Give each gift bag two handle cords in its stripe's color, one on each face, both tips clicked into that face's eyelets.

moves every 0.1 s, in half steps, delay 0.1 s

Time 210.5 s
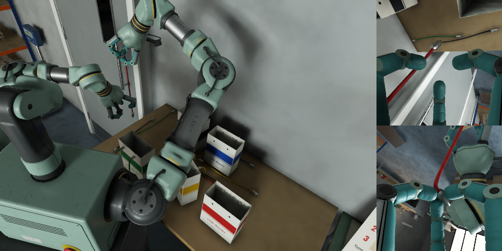C543 R445602449446582519480510403009t500488631i513508633m490502630e524584394 L443659448530587540458550424039t500528632i524487632m476486632e357618435

L522532509500498504500t500495500m504502500
L525540512500496506500t500497500i496502500m504502500
L527542513501496507500i496502500m504502500
L523536512t500498500i496502500m504502500
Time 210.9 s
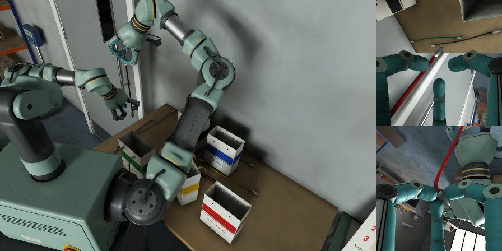C543 R445602449446582519480510403009t500488631i513508633m490502630e524584394 L446664450527587541458549423029t500521632i520489632m480489632e362620436

L519526507t500497500i496502500m504502500
L512514503501498503500t500497500i496502500m504502500
L504506500t500496500i496502500m504502500
Lt500496500i496502500m504502500
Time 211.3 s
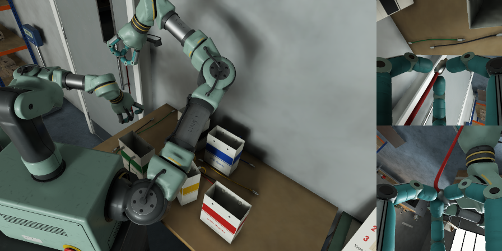C543 R446602449446582519480510403009t500488631i513508633m490502630e524584394 L450670452524588542458548423020t500518632i515491632m485491632e366622437

Lt500496500i496502500m504503500
Lt500496500i496502500m504503500
Lt500496500i496503500m504503500
Lt500498498i496502497m504502497
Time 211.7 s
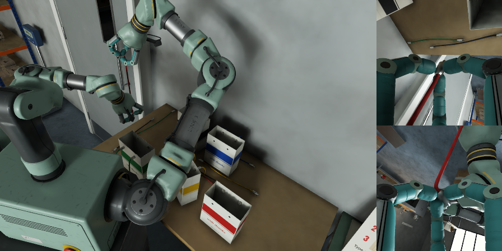C543 R446601449446582519480510403009t500488631i513508633m490502630e524584394 L450670452523588542458548423011t500514633i511493633m489494633e367622437

Lt500492493i488507489m513507489
Lt500486488i480511481m520511480
Lt500484487i479512480m521512479
Li480511482m521511481
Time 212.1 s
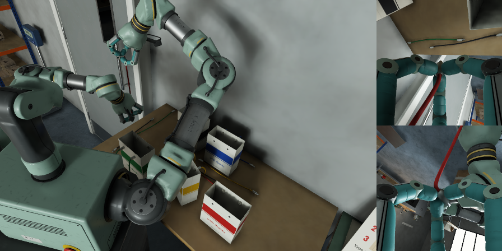C543 R446602449446582519480510403009t500488631i513509633m490502630e524584394 L450670452523588542458548423007t500512632i510495631m490495631e367622437

hold
hold
R505506498
R512516496
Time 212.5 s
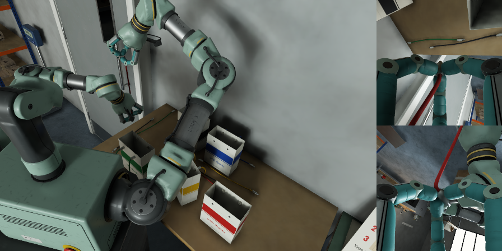C543 R446602449446582519480510403009t500488631i513509633m490502630e524584394 L450670452523588542458548423007t500512632i510495631m490495631e367622437

R529536497503500499500 L499492497498498495500
R545554496503500497500 L496484499493492491500
R562576497504500495500 L491472501487484480500
R574592498504500495500 L488458502479474472500
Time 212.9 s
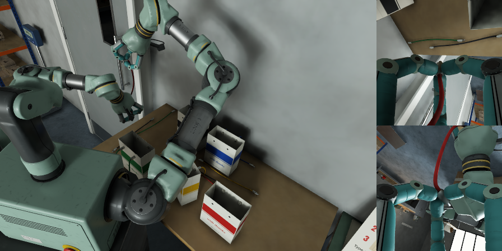C543 R450607449446582520480511403009t500488631i513509633m490502630e528588393 L450669452525588541460548422007t500512632i510495631m490495631e366623437

R583604497506498496500 L481442503469464459500
R585610498507498494500 L477426504457456451500t500483487i478512481m522512480e445542491
R583610497507498494500 L472416506447448444500
R576610498507498492500 L468408509440444441500
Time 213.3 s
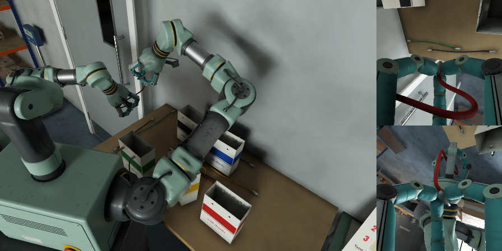C543 R463624449448582523481514403009t500488631i513509633m490502630e541599389 L448661453537587532486539409007t500512632i510495631m490495631e358626436

R553600497511498489500 L468404509433442443500
R524590499514498486500 L468402509427442445500m523512478
R482576497517498483500e499520508 L468404509421444449500
R446564500522496478500 L468404509418448452500
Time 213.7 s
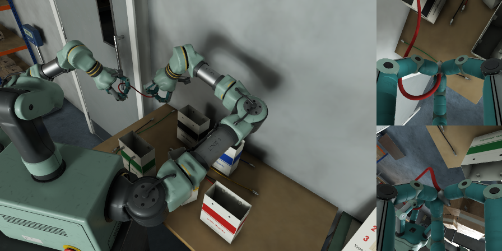C543 R474642449453584527483521404009t500488631i513509633m490502630e550609384 L443645454558580515526500404007t500512632i510495631m490495632e350633433

R408556499526496474500 L468406509415452455500e499530497
R381550502530494469500 L468404509413454459500e507530499
R362550501531494467500 L469406507410458462500
R357548501533494466500 L469406507408464465500
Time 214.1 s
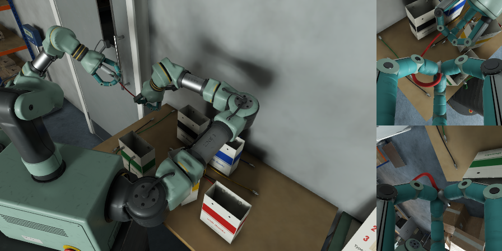C543 R462654450464585538489536408009t500488631i513509633m490502630e543609391 L439628456576565498545445429007t500512632i510495632m490495632e349638433

R360550500531494467500 L474416505415470470500
R369548499530494469500 L479428504422476475500
R386540499526496472500t500499499i496496496m501502499 L484440502437482481500
R408532499522496477500t500492501i504501499m493507501 L489452500451488487500
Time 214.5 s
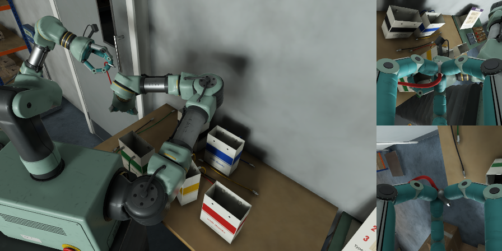C543 R438663451479583552502553416009t500488631i513509633m490502630e518603406 L434613457588545486541412477007t500512632i510495632m490495632e351640433

R434522499516498483500t500486503i509504500m488510502 L494468498469494492500
R456514497512498487500t500487503i510505500m488511502 L500480496483496495500
R477508497t500493500i507504500m492506501
R491502496i503502500
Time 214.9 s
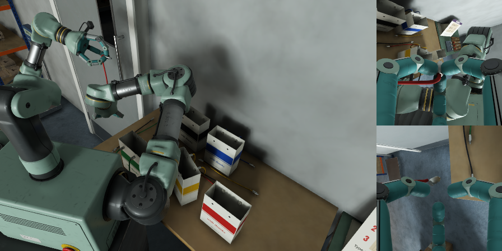C543 R424668452489579561510562422030t500476634i520511632m481510632e499602411 L432606457592535481536407501007t500512632i510495632m490495632e352641433

L503498497500500500500
hold
hold
hold
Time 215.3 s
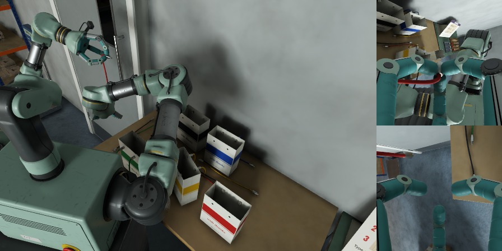C543 R423668452489578562511563423036t500474632i523513632m477513632e496602411 L432606457592534481535406502007t500512632i510495632m490495632e352641433

hold
R501498496
L504496495
hold
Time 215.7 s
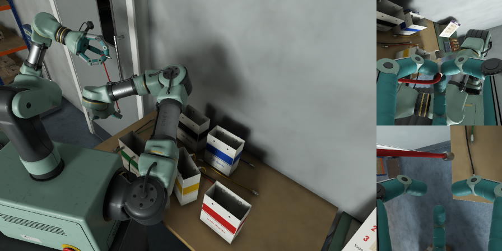C543 R423668452489578562511562423036t500474632i523513632m477513632e496602411 L432606457592534481535406502007t500512632i510495632m490495632e352641433

hold
hold
hold
R502488490
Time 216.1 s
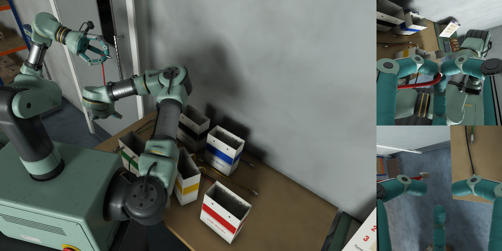C543 R423668452489578562511562423036t500474632i523513632m477513632e496602411 L432606457592534481535406502007t500512632i510495632m490495632e352641433

R506476481
R515464467499498497500
R530462458496492494500
R553472454490484487500
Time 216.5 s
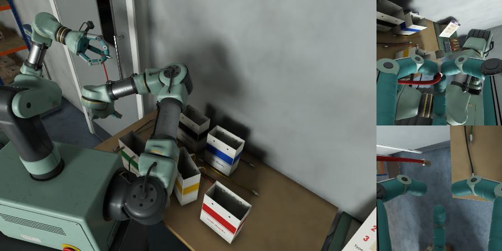C543 R424666449489578561512562423036t500474632i523513632m477513632e497599410 L432606457592534481535406502007t500512632i510495632m490495632e352641433

R578490456484476481500
R607506454479466472500
R623514450476458469500t500496500i503502500m497502500e607482454
R628514450475450466500t500492504i511506508m490506508
